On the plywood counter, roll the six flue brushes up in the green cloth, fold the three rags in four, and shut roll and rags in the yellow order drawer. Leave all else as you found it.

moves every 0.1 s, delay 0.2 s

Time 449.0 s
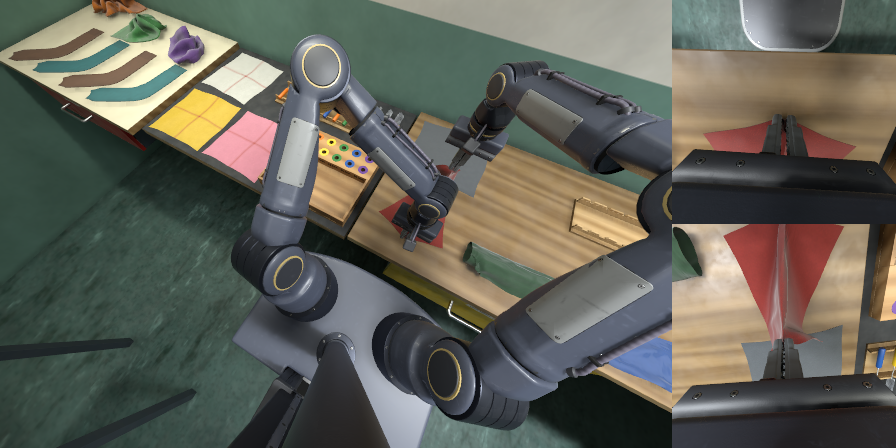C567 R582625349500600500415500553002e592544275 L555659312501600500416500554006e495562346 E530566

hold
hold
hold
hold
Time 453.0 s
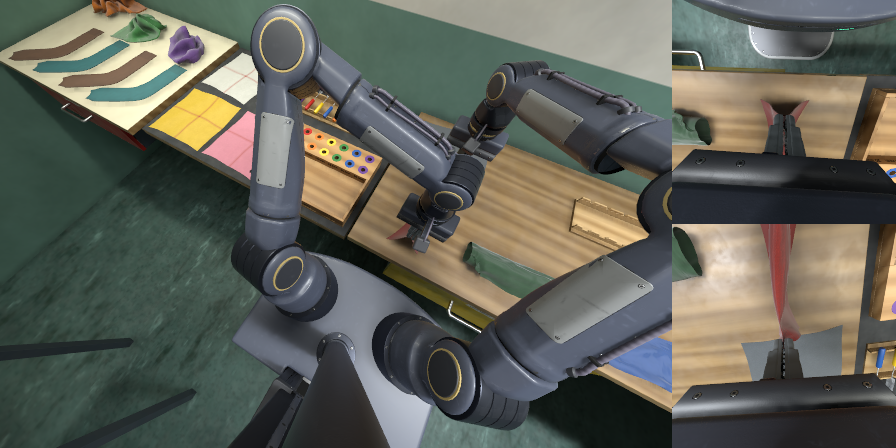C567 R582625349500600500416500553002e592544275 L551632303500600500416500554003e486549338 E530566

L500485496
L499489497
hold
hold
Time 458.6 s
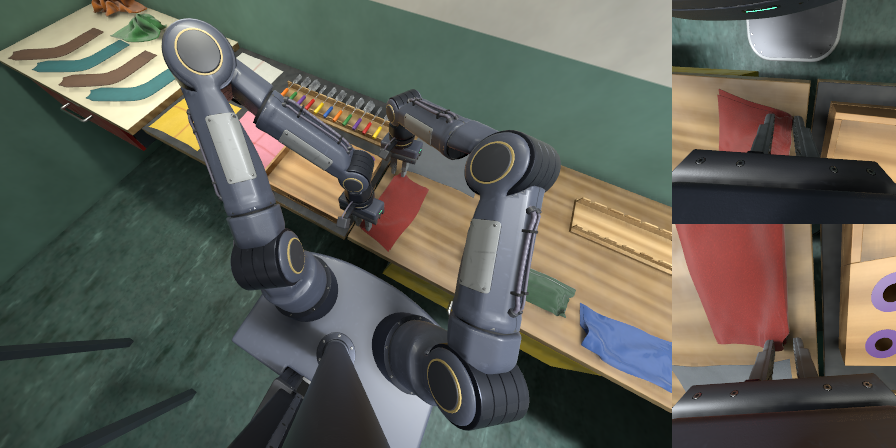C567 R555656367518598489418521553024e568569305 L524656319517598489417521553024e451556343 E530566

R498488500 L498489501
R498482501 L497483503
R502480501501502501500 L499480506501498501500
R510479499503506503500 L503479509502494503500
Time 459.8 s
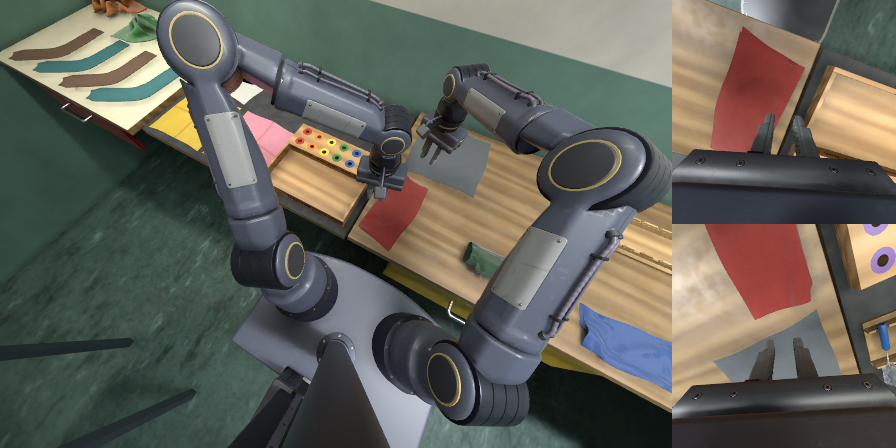C567 R575636366501600499440501580024e585556292 L532636336501600500402501521024e459548338 E530566

R526497498501515500500 L516498524501482500500
R525499499500516500500 L516500525501482500500e514510511
R526500499500516500500 L516501525500482500500
R526501499500515500500 L516501526500482500500
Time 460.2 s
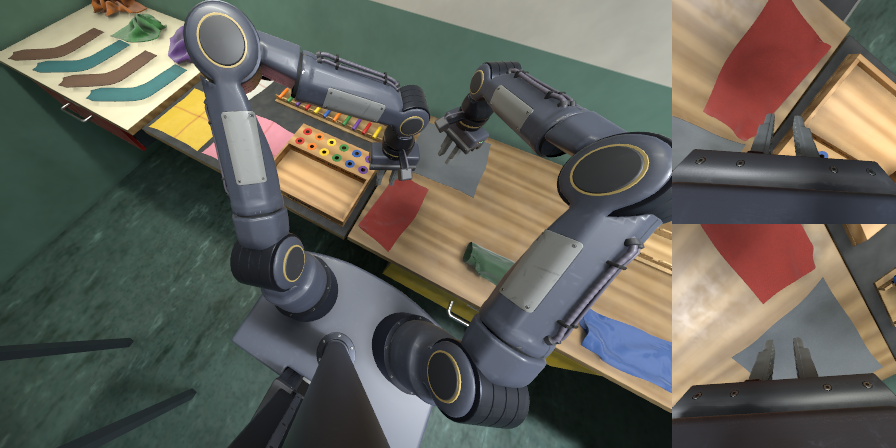C567 R586635366500600500460500591024e589556290 L539635346500600500400500495024e465551341 E530566

R526501498500515500500 L516500526501482500500
R526501499500516500500 L517501526501481500500
R526501499500516500500 L517501526501481500500
R525501499500515499500 L516501525500482500500
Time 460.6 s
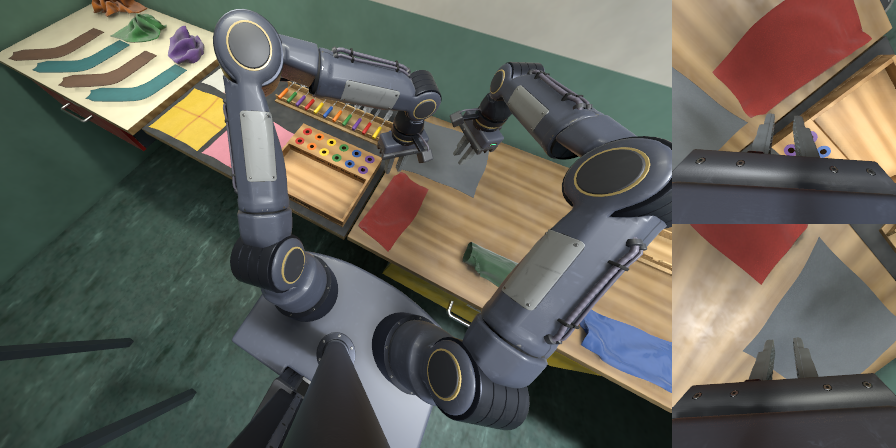C567 R597636366500600500481500598024e592558290 L546636358500600500405500468024e472555345 E530566

R524502500500516499500 L516501526500482500500
R523503501500516500500 L516503526501482500500
R522504502500515500500 L518504526501482500500
R522505502500515500500 L520505529501482499500
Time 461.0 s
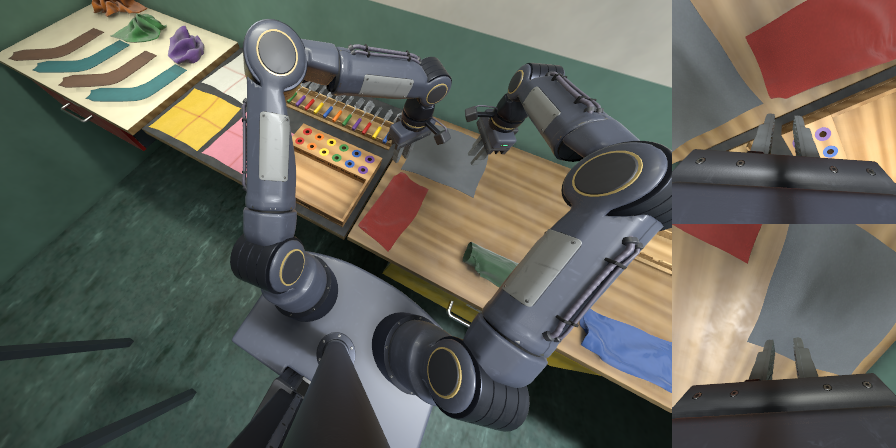C567 R607637366500600500504500600024e594561291 L552637369499600500417499445024e479559347 E530566

R521508504500515500500 L522508532500482499500e527524509
R521511506500514500500 L525511535500482500500e533530509
R519512508500513500500 L525513534500483500500
R516511508500512500500 L524512531501485500500
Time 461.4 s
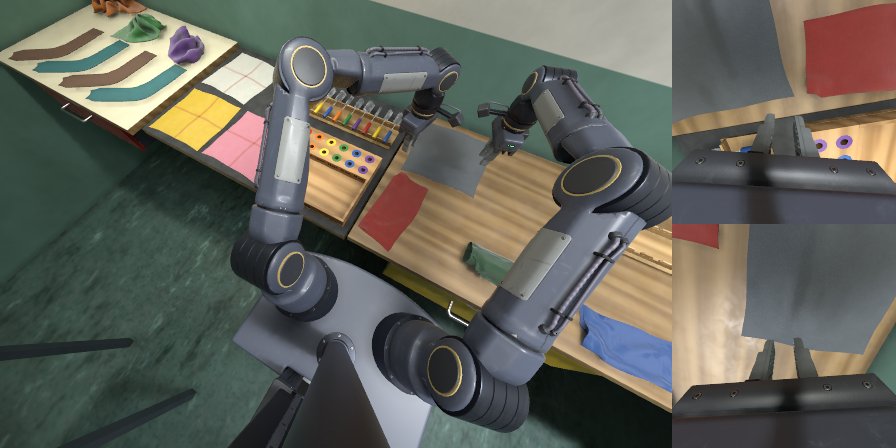C567 R616640369500600500526500597024e596567294 L562641383500600499434499425024e491568351 E530566

R511510507500510499500 L520510526501487500500
R509508505500508499500 L516508522501489500500
R507506503501506500500 L512506517501491500500
R505505502501505500500 L509505512501494499500
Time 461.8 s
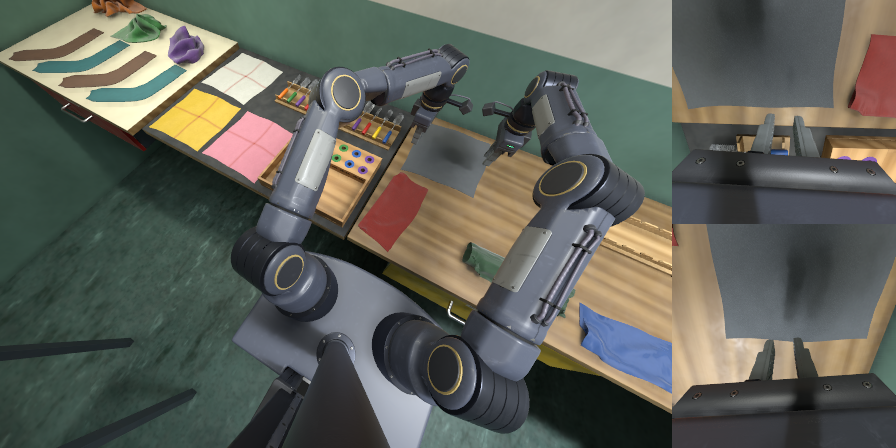C567 R622645372500600499540500592024e597575298 L570645395500600499450499413024e505580351 E530566

R503502501500503500500 L505502506501497499500
L501500502500499500500
R499499499
hold
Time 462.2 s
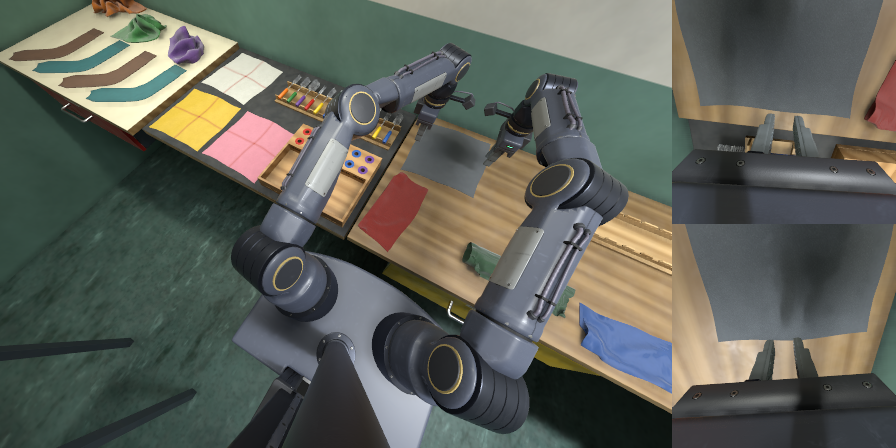C567 R624647373500600500544500590024e597578299 L573647398500600500456500410024e511585350 E530566

hold
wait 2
R498499499 L497499499
hold
hold
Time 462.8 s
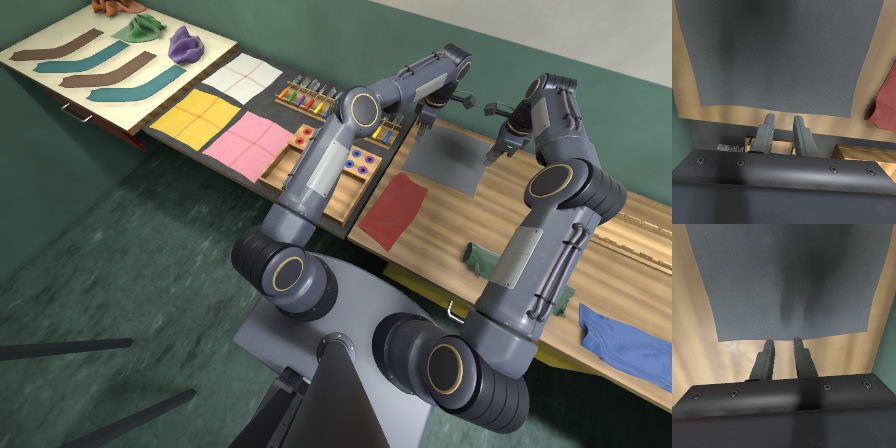C567 R623647373500600500544500590024e597578299 L573647398500600500456500410024e511585350 E530566

hold
R501504500 L501504500
R503509501 L503509501
R505514502 L504514502
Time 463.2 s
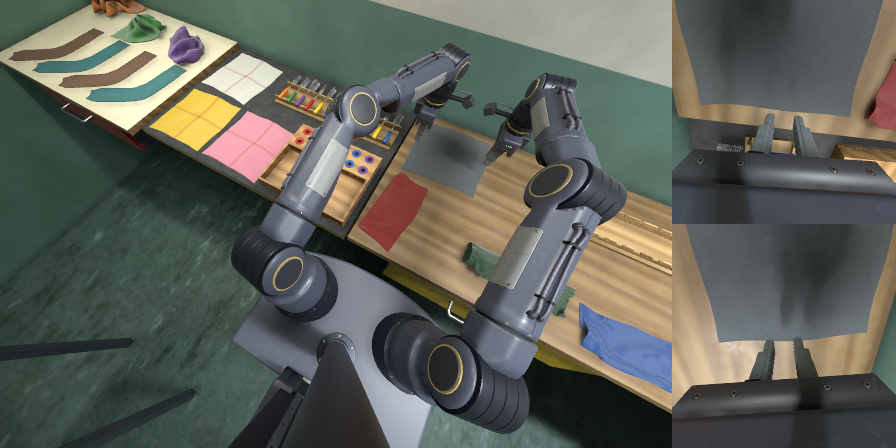C567 R623647373500600500544500590024e597579300 L573647399500600500456500410024e511585350 E530566

R505516503 L505516503
R504517502 L504517503
R503516501 L502516501
R501513500 L500513500
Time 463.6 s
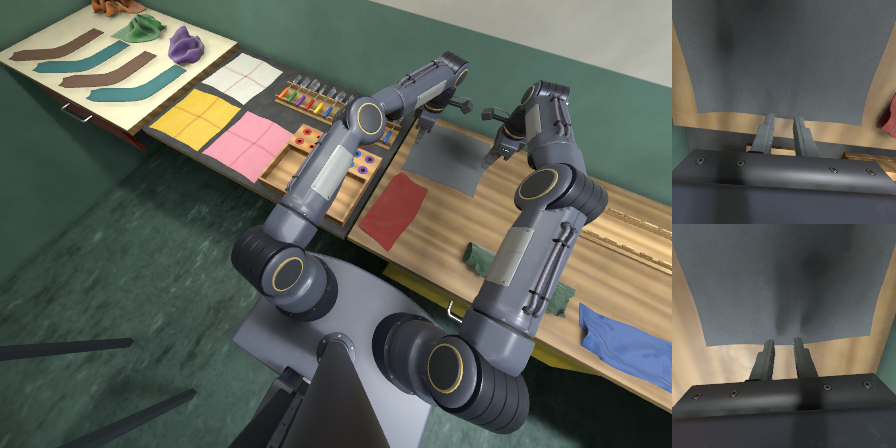C567 R625654375500600500544501590024e597586302 L575654400500600499455499410024e515592349 E530566

R499511499 L499511499
R499508498 L499508499
R499504498 L499505499
R499501499
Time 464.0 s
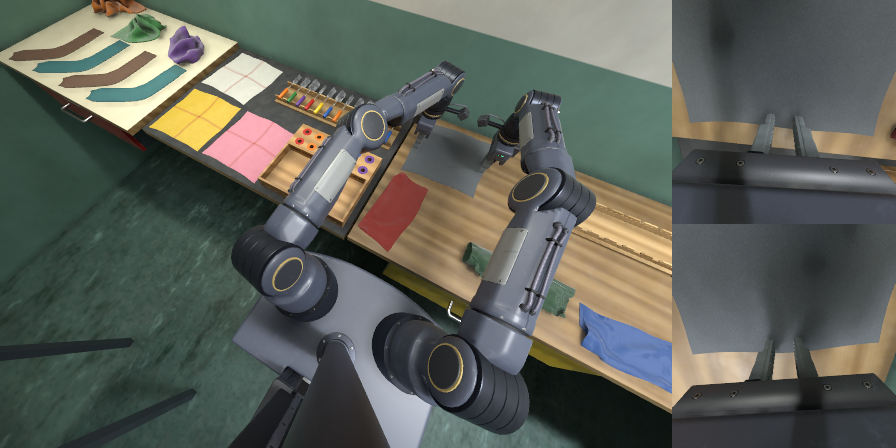C567 R626659375500600500544500590024e598588302 L575659400500600500456500410024e516595349 E530566

hold
hold
R499501499500501500497 L499502498500500500497
hold
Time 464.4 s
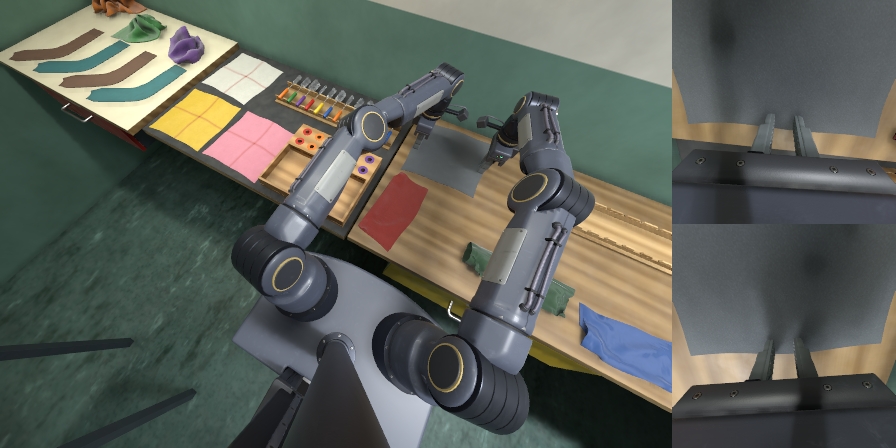C567 R626659375500600500544500590024e598589303 L575659401500600500456500410024e516595349 E530566

hold
R499501499500499500497
L498502498500500500497
R499501498500500500497
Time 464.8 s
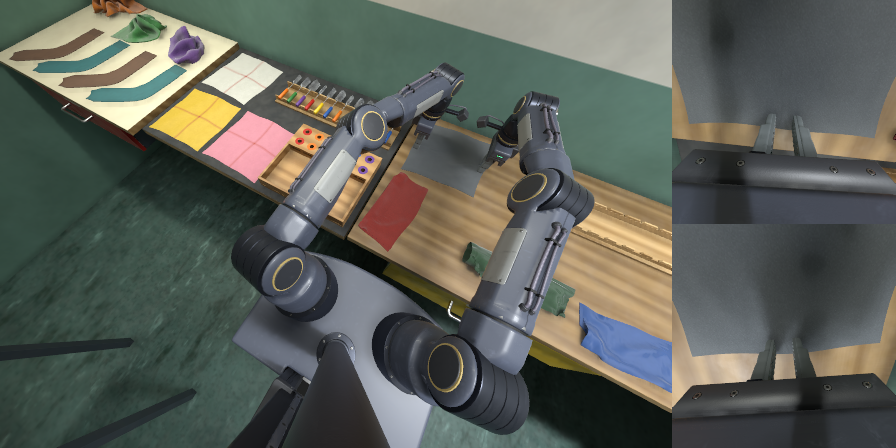C567 R626659375500600500545500589018e598589303 L575659401500600500456500410021e516595349 E530566

L499502499500500500497
R499501498500500500497
L499502499500500500497
R499501499500500500497
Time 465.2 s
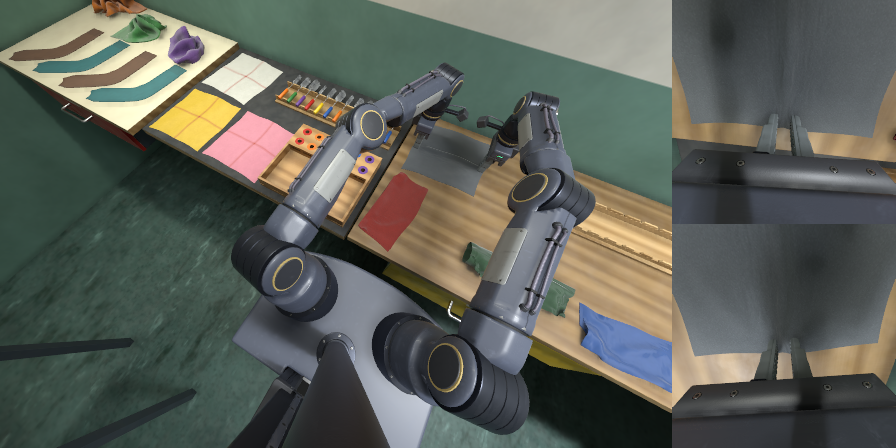C567 R626659375500600500545500589013e598589303 L575659401500600500456500410016e516594349 E530566

L499502498500500500497
R499501499500500500497
L498502499500500500497
R499501498500500500497
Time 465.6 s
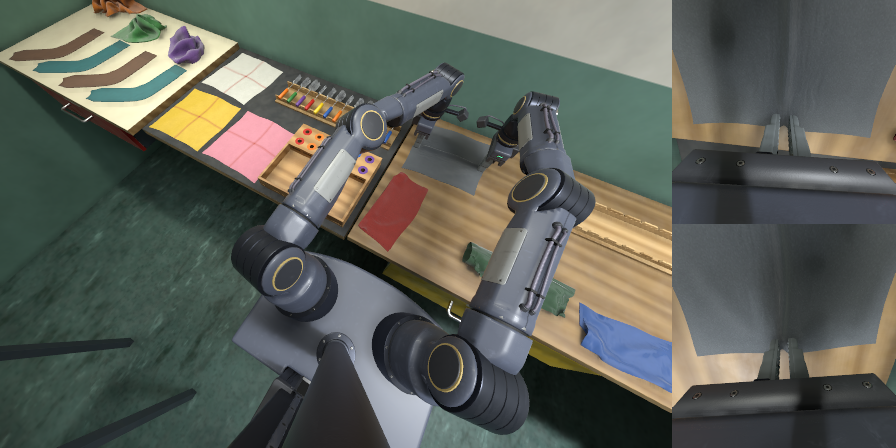C567 R626659375500600500545500589005e598589303 L575659401500600500456500410011e516594349 E530566

L498502499500500500497
hold
hold
hold
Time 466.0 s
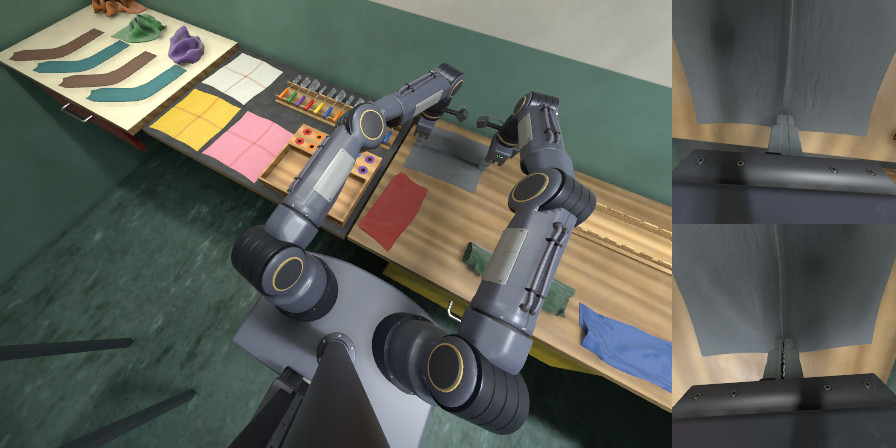C567 R626659375500600500545500589002e598588303 L575659401501600500456500410000e515594350 E530566

R500501498500500500507
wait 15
L499499498
L499496498
L499492499
L499490499
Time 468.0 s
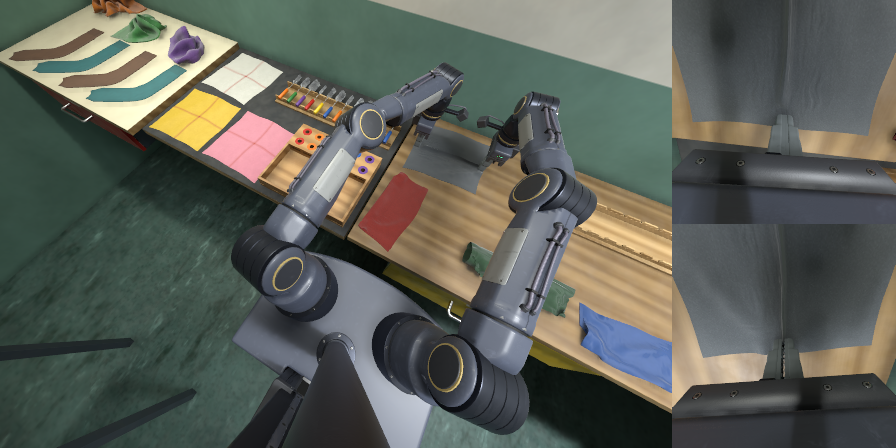C567 R626659375500600500545500589002e598588302 L575659400500600500456500410000e515594349 E530566

L499491499
L499493499
hold
hold
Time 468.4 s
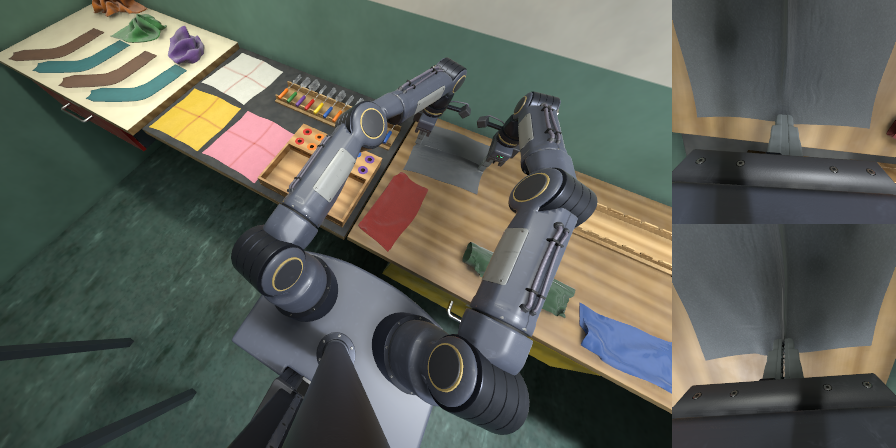C567 R626659375500600500545500589002e598588302 L575656401500600500456500410000e516593349 E530566

hold
L499499498500500500526
hold
hold
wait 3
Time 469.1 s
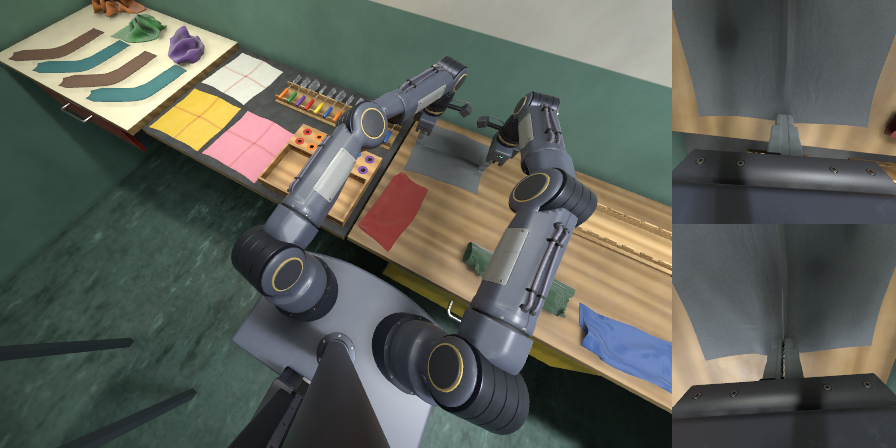C567 R626659375500600500545500589002e598588302 L575655400500600500456500410008e516592349 E530566

hold
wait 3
L499501499500500500506
L499503499
L499505498
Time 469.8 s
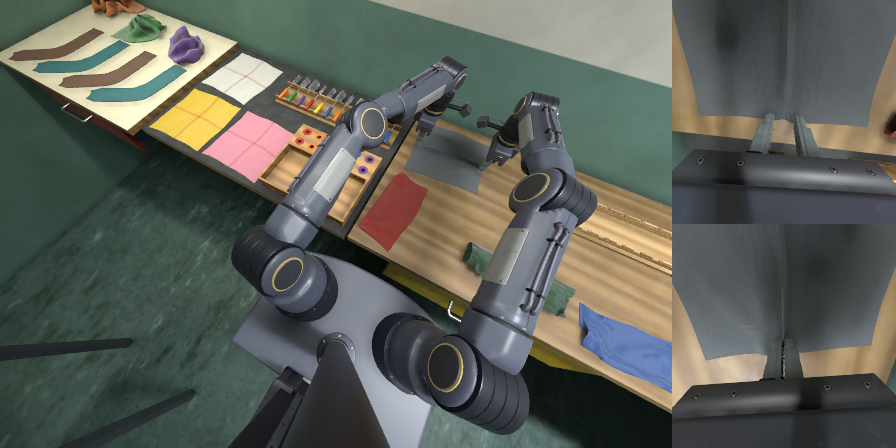C567 R626659375500600500545500589002e598588302 L575655400500600500456500410026e516593349 E530566

L499506498
L499506499
L499505499
L499504498
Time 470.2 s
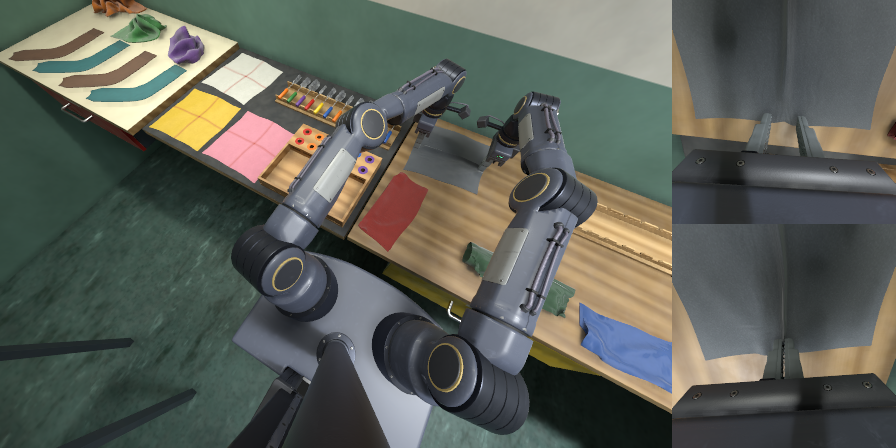C567 R626659375500600500545500589002e598588302 L575658400500600500456500410032e516594349 E530566

L499503498
hold
hold
hold
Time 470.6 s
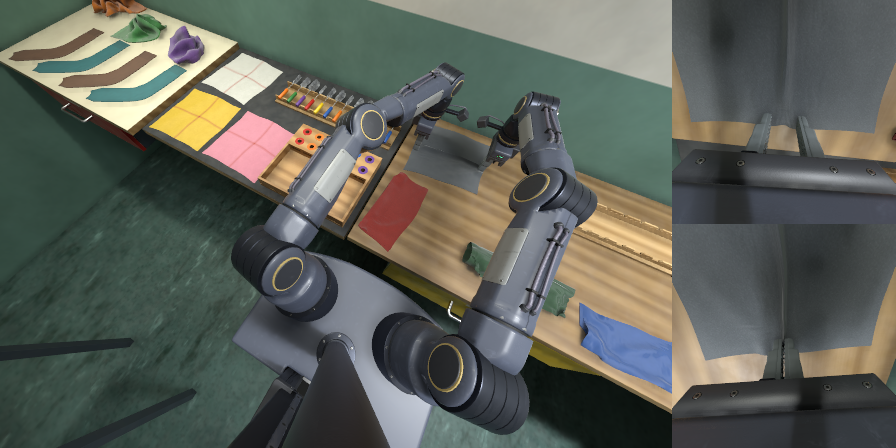C567 R626659375500600500545500589002e598588302 L575659400500600500456500410032e516594349 E530566

L499501499500500500497
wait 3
L499501498500500500497
hold
L499501498500500500497
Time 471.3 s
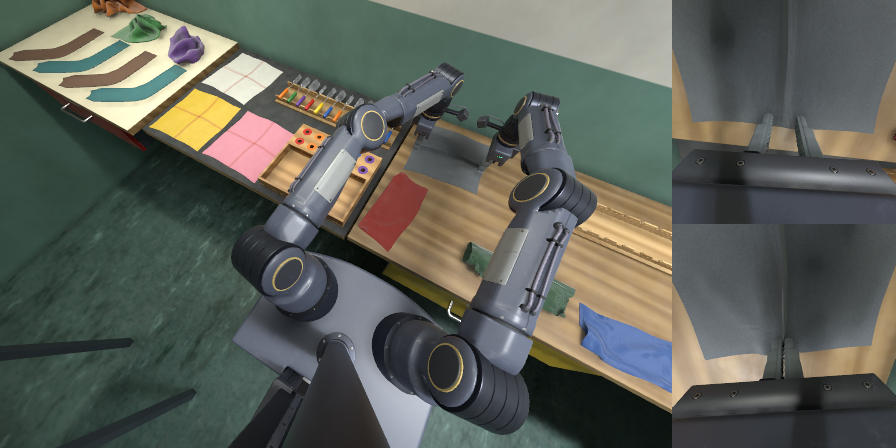C567 R626659375500600500545500589002e598588302 L575659401500600500456500410026e516594349 E530566

hold
L499501499500500500497
hold
L499501498500500500497
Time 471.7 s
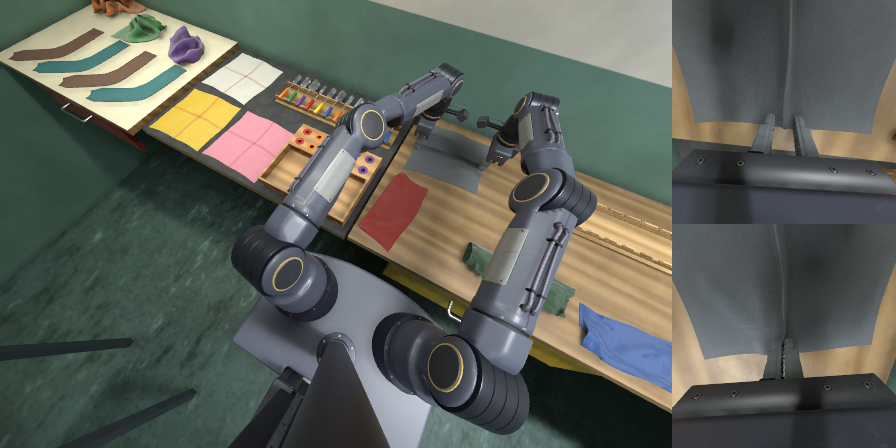C567 R626659375500600500545500589002e598588302 L575659401500600500456500410021e516594349 E530566

hold
L499501499500500500497
hold
L499501498500500500497
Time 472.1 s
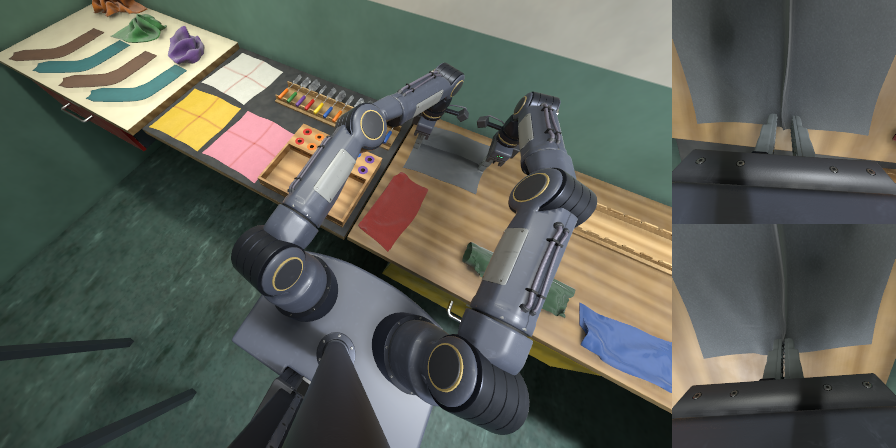C567 R626659375500600500545500589002e598588302 L575659401500600500456500410015e516594349 E530566

hold
L499501498500500500497
hold
L499501499500501500497
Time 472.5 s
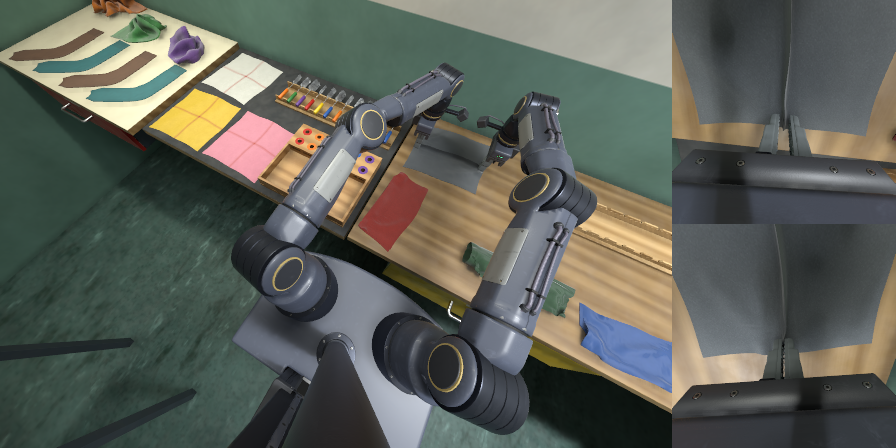C567 R626659375500600500545500589002e598588302 L575659401500600500456500410009e516594349 E530566

hold
L499501498500500500500
hold
hold
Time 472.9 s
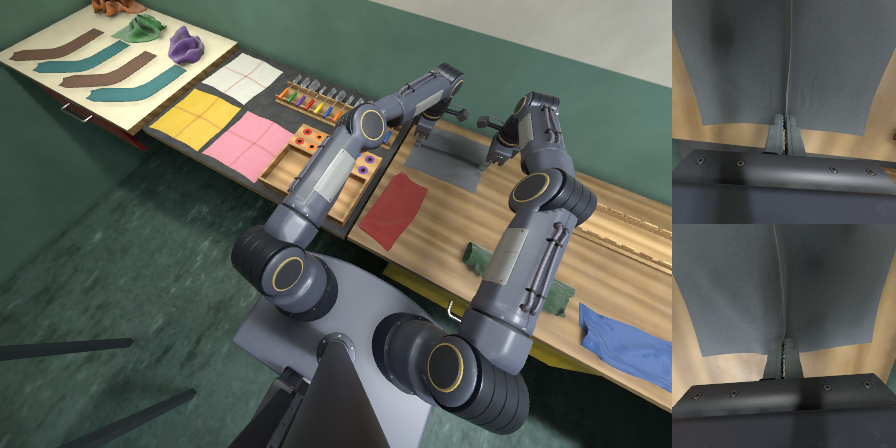C567 R626659375500600500545500589002e598588302 L575659401500600500455500411003e515594349 E530566

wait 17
R499500498500500500504 L499499498500500500497
R499498498 L499497498
R499493498 L499493498
R498488497 L499488497500500500504
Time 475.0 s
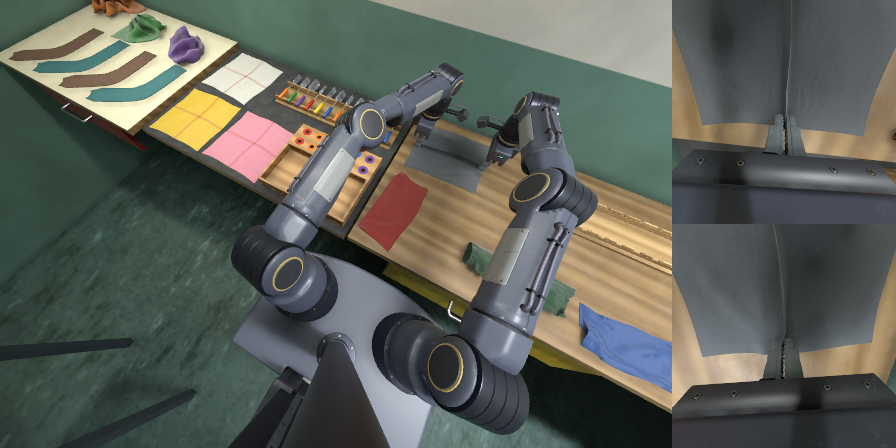C567 R626659375500600500545500589002e598588302 L575659400500600500456500410003e515593349 E530566

R497482496 L498483496
R496479494 L497479495
R494475491500501500500 L495475493500501500500
R492472488500502500500 L494472491500502500500
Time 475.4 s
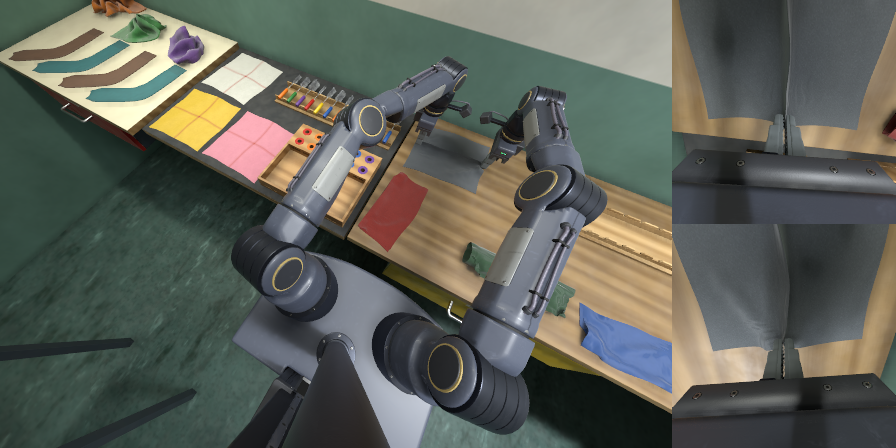C567 R625653374500600500545500589002e598583301 L575653399500600500456500410003e514589349 E530566

R491468485500503500500 L493469489500503500500e489482501
R489467483500503500500 L492467487500503500500
R488465481499503500500 L491466487500504500500
R487466479499504500500 L492466486500504500500
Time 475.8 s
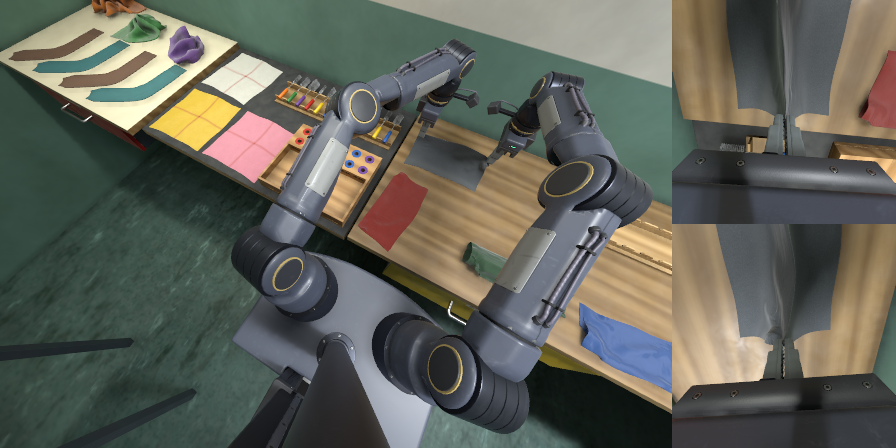C567 R622640369500600501548499588002e597569294 L573640395500600500452500412003e508580349 E530566

R484472476500507500500 L495472487499508500500
R481477472500511500500 L496478489499512500500
R479484469500515500500 L498485490500515500500
R478488468500517500500 L499488491500516500500
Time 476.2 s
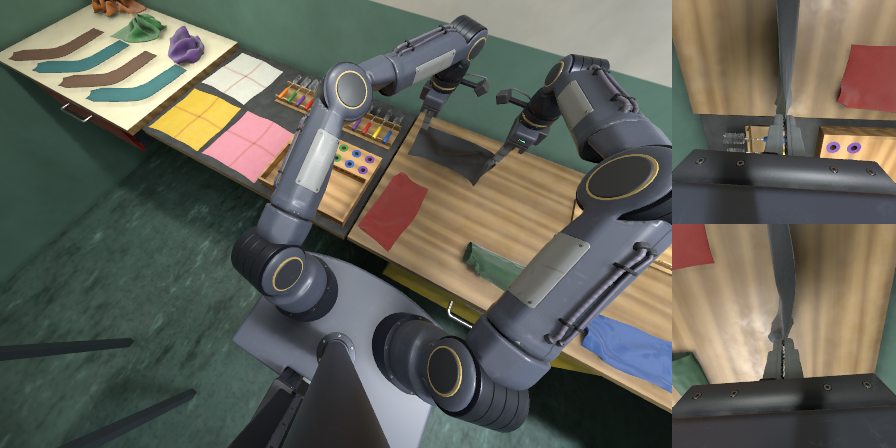C567 R616628359500600500557500582002e595554284 L570629391500600500443500418003e504572348 E530566

R477491467500518500500 L500490491500517500500
R476492467499518501500 L500492491500518500500
R475493469499517501500 L501494490500518500500
R474494470500518500500 L502495490500518500500
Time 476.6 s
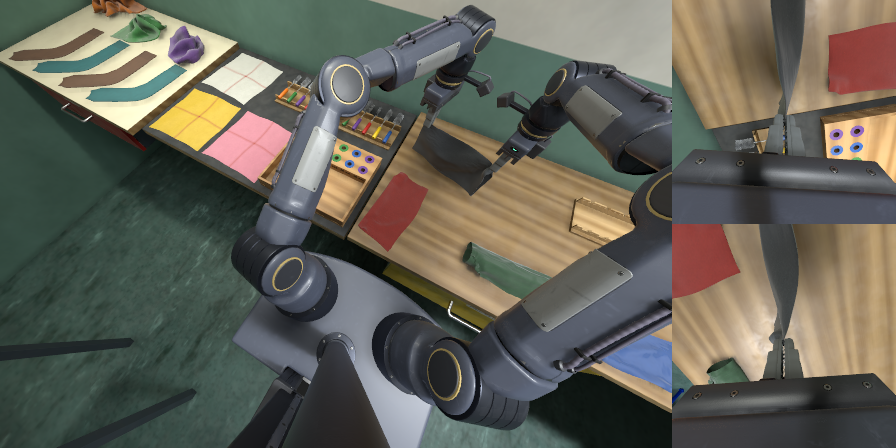C567 R607624346500600500576500565002e591542272 L571625387500600500425500434003e503569347 E530566

R473496472500518500500 L503496489500518500500
R472497474499518500500 L503497489500518499500
R472498475499518500500 L503498488500518499500
R470499475500519500500 L504499488500519500500
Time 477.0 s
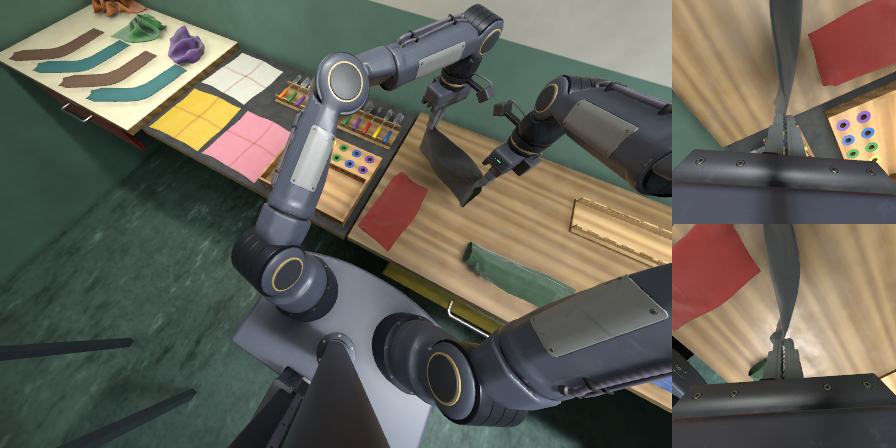C567 R596623334500600500590500544002e586535262 L572623383500600500410500456003e503568346 E530566

R470499475500519500500 L505499486501519500500
R471500476500519500500 L505500486500518500500e500502500
R471500479500518501500 L505500485500518500500e500503501
R471500481500519501500 L505500485500518500500
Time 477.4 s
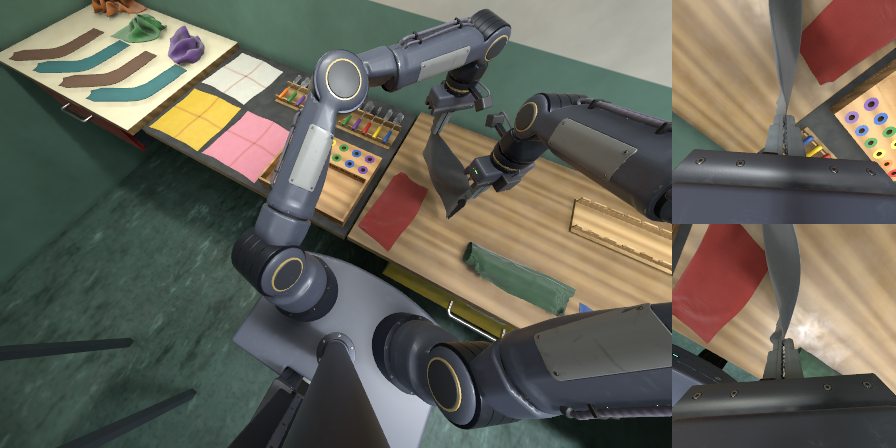C567 R584623324501600500598499518002e582530253 L574623378500600500402500482003e502567346 E530566

R471500483500519500500 L506500483500519500500
R471500484500519500500 L506500482500519499500
R471500486499518500500 L506501481500518499500
R472501487499518500500 L506501482500518500500
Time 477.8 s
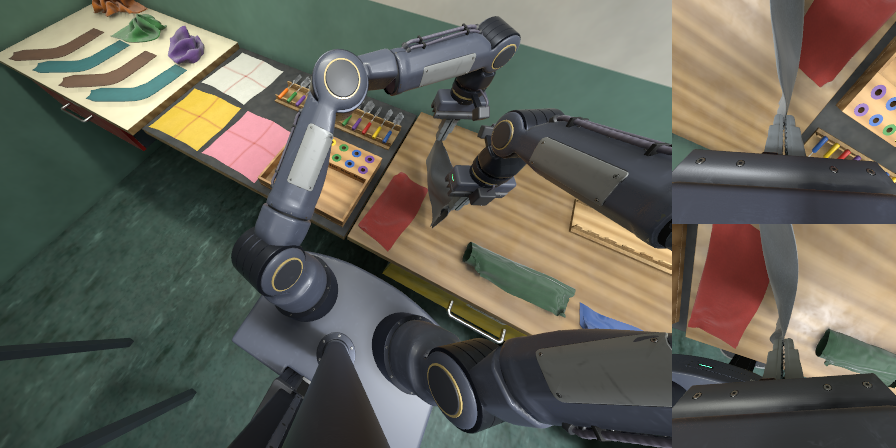C567 R572623317500600500600500490002e578528247 L577623371500600500400500510003e503567346 E530566

R473502487500518500500 L506501481500518500500
R475503489501517500500 L506502480500517500500
R478503490500515501500 L506502481500515500500
R481503492500513501500 L505503482500513500500
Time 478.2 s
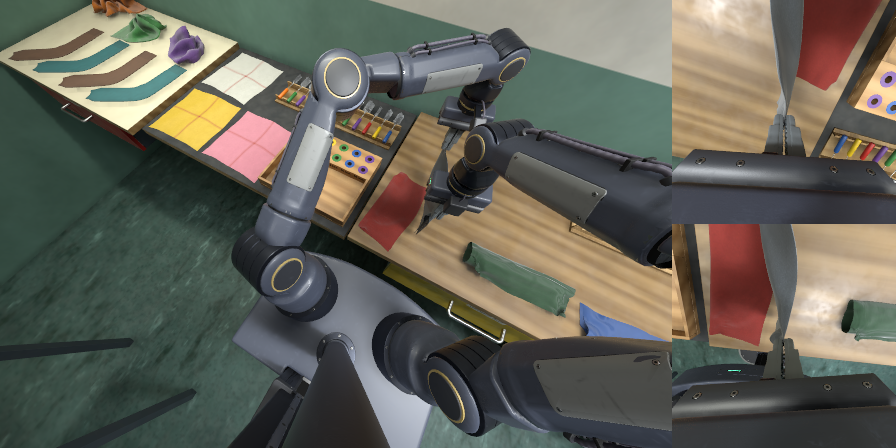C567 R561624312501600500594499465002e575527245 L580624364500600500406500535003e504566345 E530566

R485503494500511500500 L504503484500511500500
R487503495500509500500 L503502487500509500500
R490502496500507500500e493499501 L502502490500507500500
R493501497500505500500 L501501493500505500500
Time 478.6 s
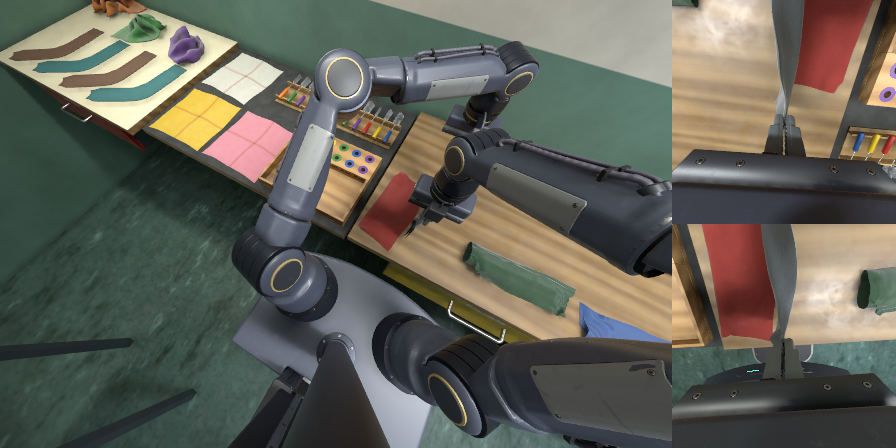C567 R554626309500600500587500450002e573526245 L582625357500600500413500550003e505566344 E530566

R496500498 L500500496
hold
hold
hold
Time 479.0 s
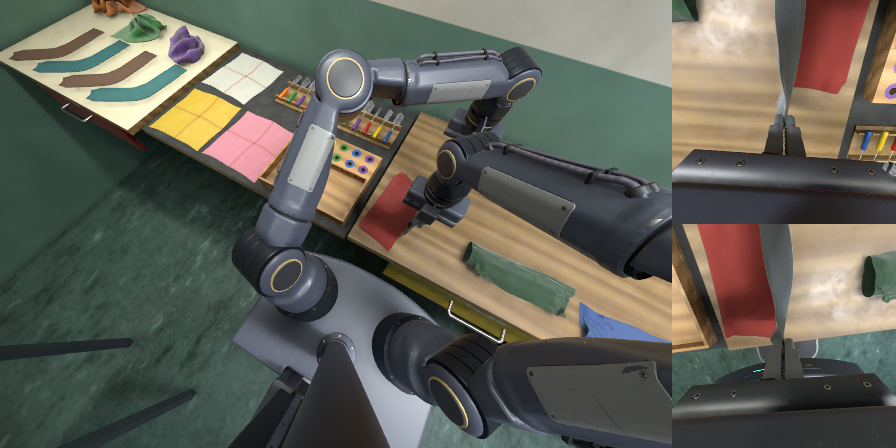C567 R553626308500600500584500446002e571526244 L583626356500600500416500554003e505566344 E530566

hold
hold
L500499499
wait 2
R502502498501501501500 L501502498501500501500
R504505496502501502500 L504505496501500502500
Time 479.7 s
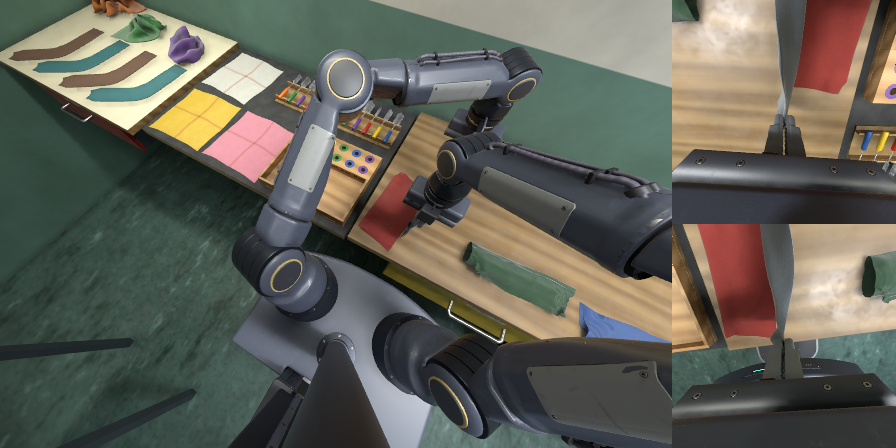C567 R553626308500600500585500447002e571526244 L583626356500600500416500554003e505566344 E530566

R507508493502500503500 L508508493502500503500
R509510492503500504500 L510510492503500504500
R512514490503500505500 L512514490504500504500
R515516489503500505500 L514517490503500504500
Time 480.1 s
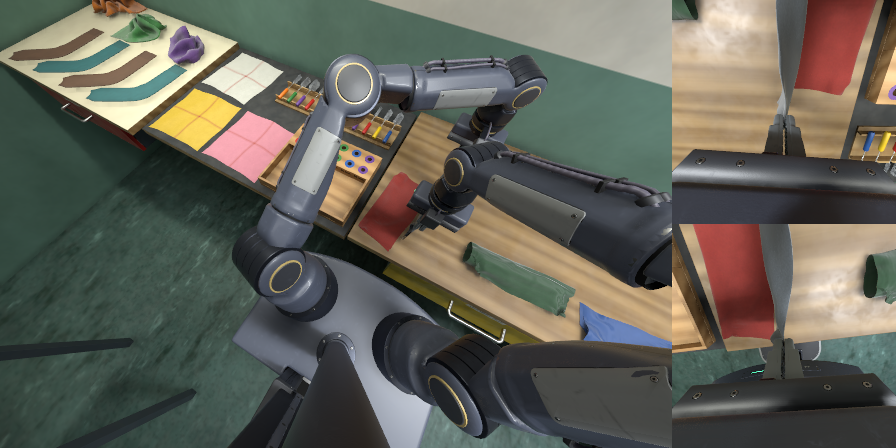C567 R555629306496600503584505446002e574526242 L586629354496600503416495553003e511568342 E530566

R516518489503500504500 L515518489503500504500
R516518489502500503500 L515518489503500504500
R515518489502500503500 L515518489502500503500
R515518489502500503500 L515518489502500503500
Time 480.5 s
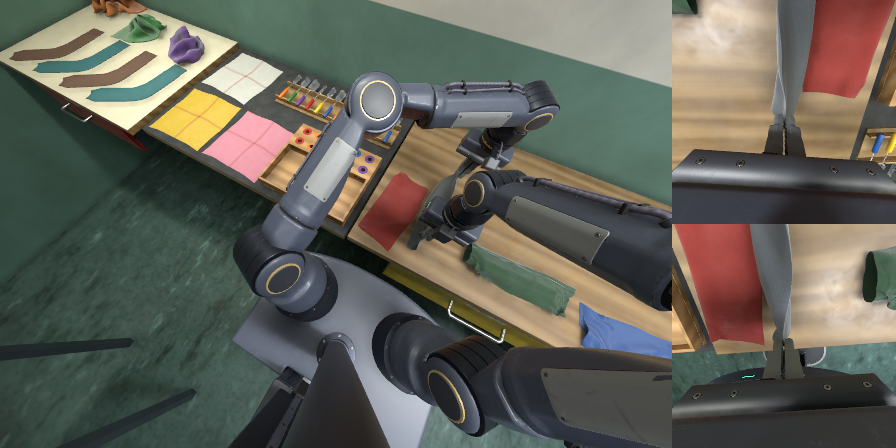C567 R562637302489599506584512447002e578527240 L592637350489599507416487553003e520573338 E530566

R514519489502500503500 L514519489502501503500
R514519490502500502500 L514519489502501502500
R514520490502500502500 L514520490502500502500
R514520490502500502500 L514520490502500502500
